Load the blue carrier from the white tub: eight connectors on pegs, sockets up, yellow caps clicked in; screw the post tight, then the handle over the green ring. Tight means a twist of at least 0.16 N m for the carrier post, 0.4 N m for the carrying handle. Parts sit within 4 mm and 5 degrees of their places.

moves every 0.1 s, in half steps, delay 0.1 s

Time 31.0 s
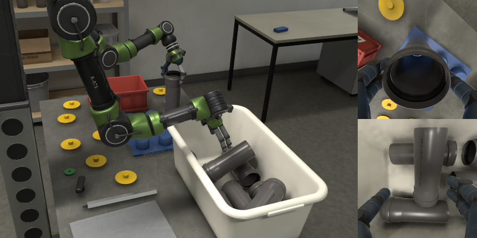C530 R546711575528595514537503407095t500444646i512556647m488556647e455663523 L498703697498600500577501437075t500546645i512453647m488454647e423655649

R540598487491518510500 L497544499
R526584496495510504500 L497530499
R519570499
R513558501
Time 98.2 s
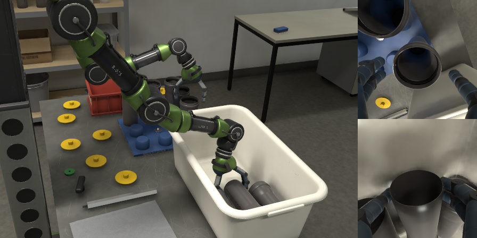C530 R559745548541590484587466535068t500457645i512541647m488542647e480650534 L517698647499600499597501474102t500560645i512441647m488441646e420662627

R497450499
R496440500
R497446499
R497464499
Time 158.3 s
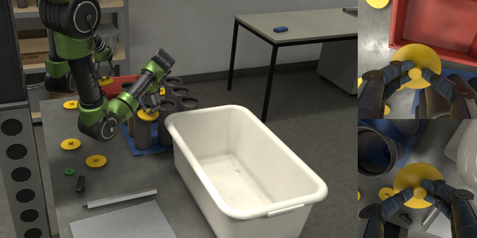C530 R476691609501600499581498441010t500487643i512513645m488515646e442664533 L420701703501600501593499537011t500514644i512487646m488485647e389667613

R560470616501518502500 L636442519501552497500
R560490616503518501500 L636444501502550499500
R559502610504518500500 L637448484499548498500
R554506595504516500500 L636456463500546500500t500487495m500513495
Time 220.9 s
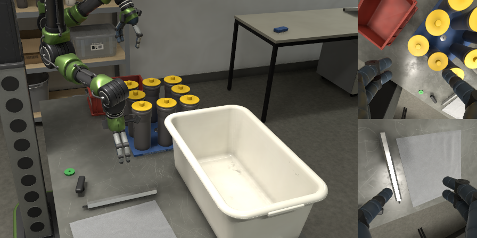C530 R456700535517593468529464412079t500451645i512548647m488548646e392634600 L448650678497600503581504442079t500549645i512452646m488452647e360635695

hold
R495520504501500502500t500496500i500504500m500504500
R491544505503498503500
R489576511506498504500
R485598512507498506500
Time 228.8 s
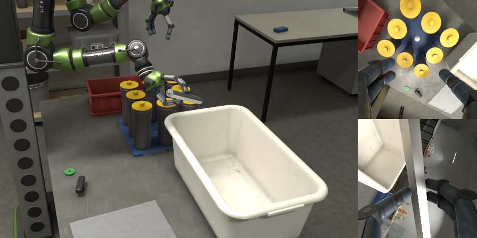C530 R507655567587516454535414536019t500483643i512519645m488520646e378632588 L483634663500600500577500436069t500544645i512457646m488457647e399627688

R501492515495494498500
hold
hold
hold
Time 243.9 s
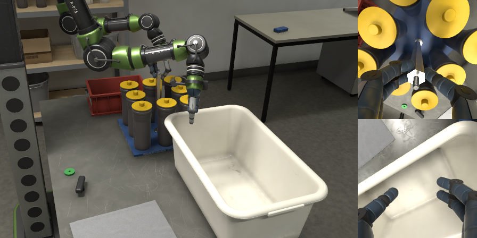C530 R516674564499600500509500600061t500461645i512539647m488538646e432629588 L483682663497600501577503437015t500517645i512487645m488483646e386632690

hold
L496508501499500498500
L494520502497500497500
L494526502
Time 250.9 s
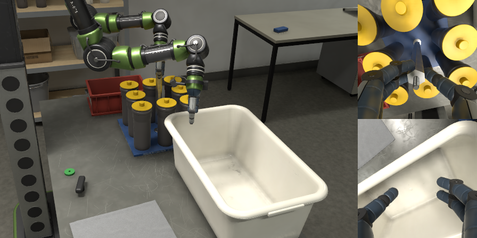C530 R516674564499600500509500600061t500461645i512539647m488538646e432629588 L483680663499600500500500400015t500517645i512487645m488483646e398628691

L498496501498458501500
L498496501500458500500
L496498501500456500500
L496498501499456498500
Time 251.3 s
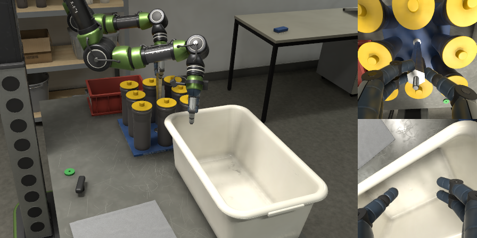C530 R516674564499600500509500600061t500461645i512539647m488538646e432629588 L483680663498600499526499404015t500517645i512487645m488483646e393630691

L498498501499458498500
L498496501499458498500
L498498501500458500500
L499496503500458500500
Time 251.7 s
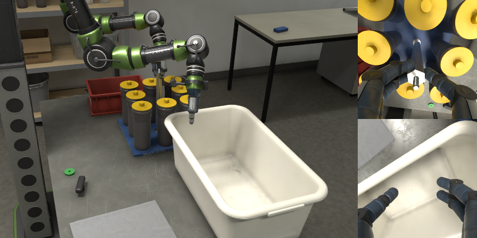C530 R516674564499600500509500600061t500461645i512539647m488538646e432629588 L483680663499600498546499411015t500517645i512487645m488483646e390631691

L499498503500458500500
L497496503500458500500
L498496501500458500500
L498496501500462500500
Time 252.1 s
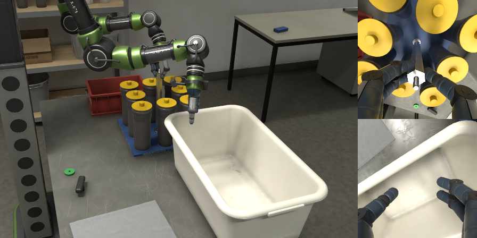C530 R516674564499600500509500600061t500461645i512539647m488538646e432629588 L483680664499600498567499426015t500517645i512487645m488483646e386632691

L498498501500468500500
L496498501500478500500
hold
hold
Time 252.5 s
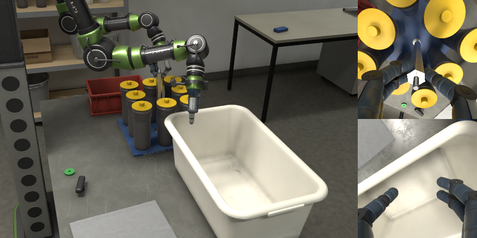C530 R516674564499600500509500600061t500461645i512539647m488538646e432629588 L483680664499600498577500436015t500517645i512487645m488483646e385632691

hold
hold
L496504501
L495512504
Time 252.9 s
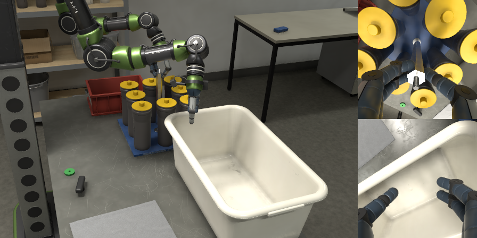C530 R516674564499600500509500600061t500461645i512539647m488538646e432629588 L483681663499600498578500437015t500517645i512487645m488483646e385632691

L495518504
L495516504
L496510501
hold
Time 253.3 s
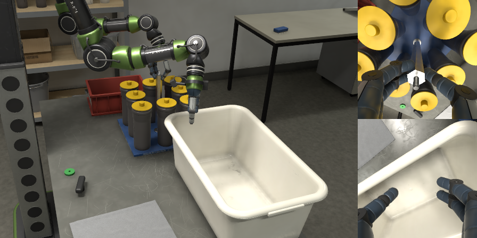C530 R516674564499600500509500600061t500461645i512539647m488538646e432629588 L483683664499600498578500437015t500517645i512487645m488483646e384632691

hold
hold
hold
L496502501
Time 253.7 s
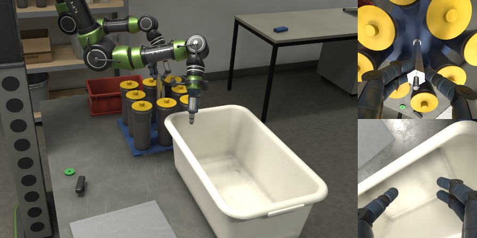C530 R516674564499600500509500600061t500461645i512539647m488538646e432629588 L483684664499600498578500437015t500517645i512487645m488483646e384632691

L496506501
L496510501
L496510501
L496510501
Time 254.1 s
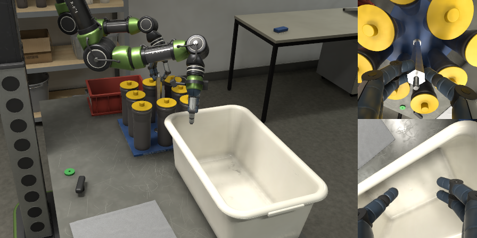C530 R516674564499600500509500600061t500461645i512539647m488538646e432629588 L483686664499600498578500437015t500517645i512487645m488483646e384632691

L496510501
hold
hold
hold
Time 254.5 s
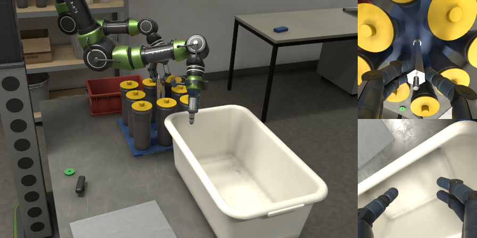C530 R516674564499600500509500600061t500461645i512539647m488538646e432629588 L483687664499600498578500437015t500517645i512488645m488483646e384632691

Lt500481492i500509496m500518492
Lt500484493i500507497m500516493
Lt500483493i500508497m500517493
Lt500479490i500511495m500520491
L496498501t500476488i500512494m500522490
L496500501
Lt500477489i500512495
L496500501
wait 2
L496500501500536500500
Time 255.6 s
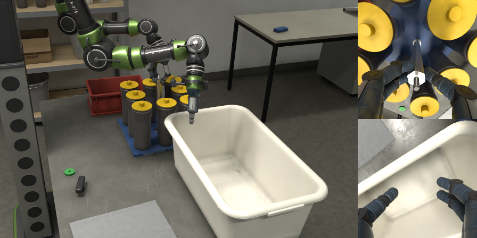C530 R516674564499600500509500600061t500461645i512539647m488538646e432629589 L483688664499600498578500437014t500517644i512488645m488483646e384632691

L498500501500574500500
L498498501500604500500
L497498499499614498500
L497496499499618498500
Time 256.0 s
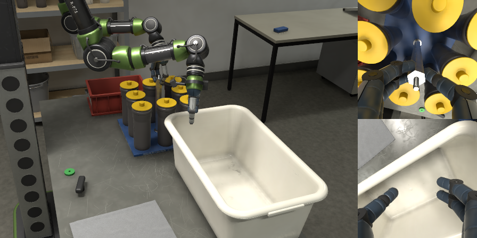C530 R516674564499600500509500600061t500461645i512539647m488538646e432629589 L483688663498600499550500413014t500517644i512489645m488484646e388631691

L497496499497618499500
L497496499498618501500
L497494499498618501500
L497494499498618501500
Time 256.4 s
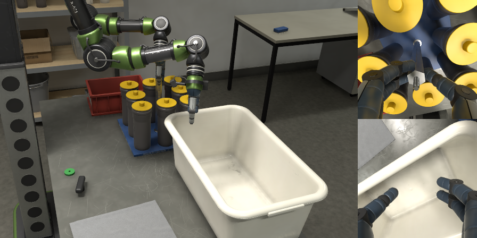C530 R516674564499600500509500600061t500461645i512539647m488538646e432629589 L483688663499600500488500401014t500517644i512489645m488483646e398628690

L497492499498612501500
L498492501499582503500
hold
L498492501500520500500
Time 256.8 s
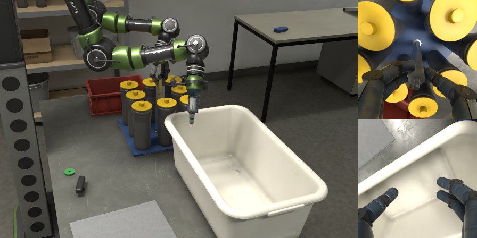C530 R516674564499600500509500600061t500461645i512539647m488538646e432629589 L483687663498600501438499422014t500517645i512489645m488483646e408623688

hold
hold
hold
L501494502500500500500t500488495i500506498m500512496
L501496502t500499500i500501500m500501500
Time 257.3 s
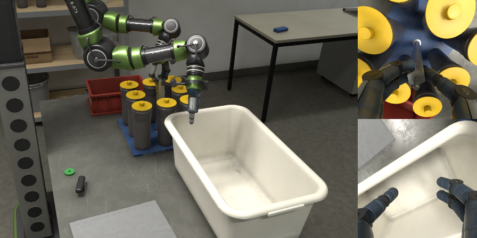C530 R516674564499600500509500600061t500461645i512539647m488538646e432629589 L483687663498600501434500425014t500517645i512489645m488483646e410622688

Lt500501500i500499500m500499500
L498498501505496496500t500502500i500497500m500497500
L494502496531478475500t500503500i500496500m500496500
L490502491560452455500t500507500i500489501m500492500
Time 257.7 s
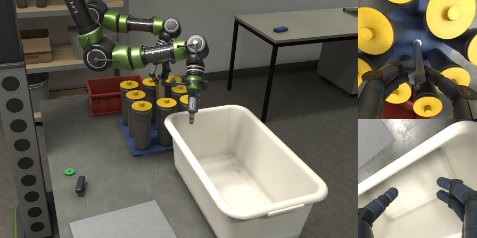C530 R516674564499600500509500600061t500461645i512539647m488538646e432629589 L483687663499600502435501424019t500520645i512487645m488481646e408622687

L491502488575422454500t500512500i500486501m500490500
L494498490572398464500t500510500i500487501m500491500
L502496493550376481500t500505500
L507498495527364492500i500495500
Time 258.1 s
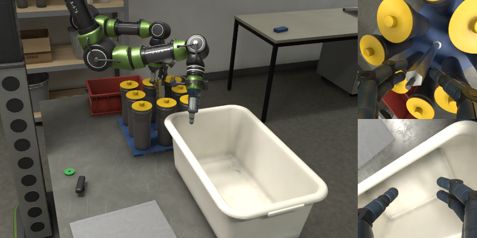C530 R516674564500600500509500600061t500461645i512539647m488538646e432629588 L482688662510590542474543414041t500531645i512473646m488472647e400626681

L509500501509354496500
L508500503501360497500
L503500503499396498500
hold
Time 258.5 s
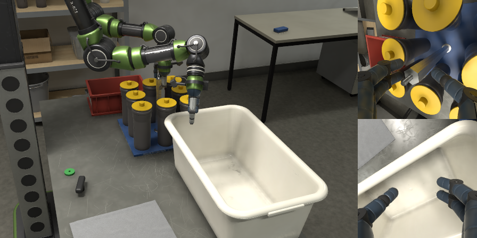C530 R516674564499600500509500600061t500461645i512539647m488538646e432629589 L484688662480586546534550420044t500531645i512470646m488470647e407622679

L496498500
hold
L496498501500498500500
hold
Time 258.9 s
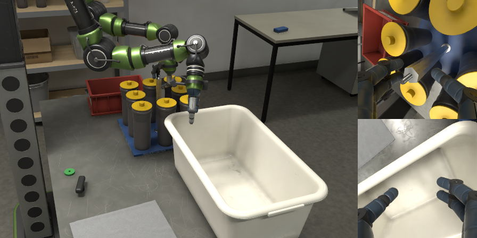C530 R516674564499600500509500600061t500461645i512539647m488538646e432629589 L483688662470587539553550431044t500531645i512470646m488470647e409621679

hold
hold
hold
hold
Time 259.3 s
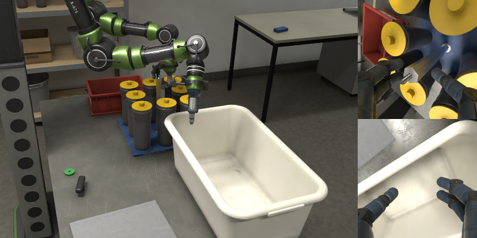C530 R516674564499600500509500600061t500461645i512539647m488538646e432629589 L484688662469587539553550432044t500531645i512470646m488470647e409621679

L494498502
hold
hold
L496500501
hold
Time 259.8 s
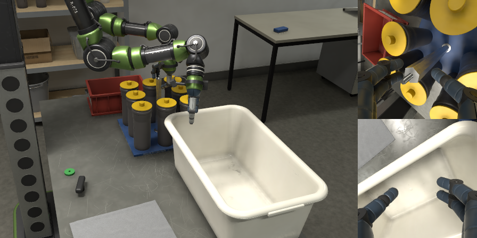C530 R516674564499600500509500600061t500461645i512539647m488538646e432629589 L483688662469587539553550432044t500531645i512470646m488470647e409621679

hold
L496498501500502500500t500492500i500508500m500508500
L496498501500506500500t500488500i500511500m500512500
L496498501500508500500t500488500i500511500m500512500
L496498500500516500500t500497499i500501500m500502499
L493498498499546498500t500492496i500506498m500507497
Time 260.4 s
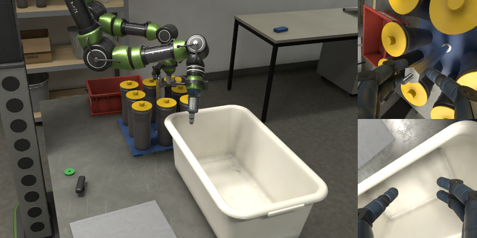C530 R516674564499600500509500600061t500461645i512539647m488538646e432629589 L483688662470587540552550430026t500521646i512478646m488478647e409621679

L490498497499584498500t500483492i500513495m500514494
L489498498499618498500t500477489i500519493m500519493
L487498499500638500500t500480491
L485498501500646500500t500481493i500515495
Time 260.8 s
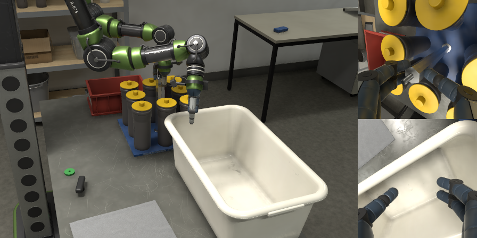C530 R516674564499600500509500600061t500461645i512539647m488538646e432629589 L483688662487587548524550416020t500518643i512481645m488480646e404624679

L486498503501648502500t500485495i500511497m500514496
L487498505500650500500t500486496i500510497m500513496
L488498509501650502500t500486495
L489498511500650500500t500483493i500512495m500515494
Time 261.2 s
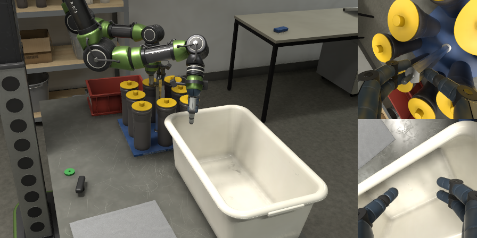C530 R516674564499600500509500600061t500461645i512539647m488538646e432629589 L482688662525587542456550425020t500518644i512482646m488481646e394629682

L492498512502650499500t500481492i500514495m500517494
L494500513502650499500t500478490i500516493m500518492
L497498514502650499500m500518493
L499498513502650499500
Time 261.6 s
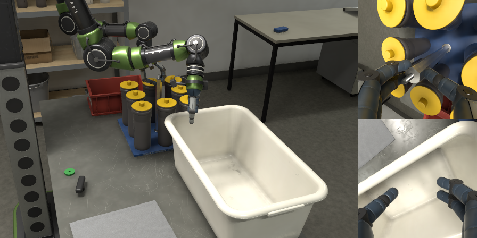C530 R516674564499600500509500600061t500461645i512539647m488538646e432629589 L481688663549587505414550490019t500518643i512482646m488481646e385632688

L501498515502650499500t500479491
L505498513502650499500
L506498510502650499500
L508498510499650498500
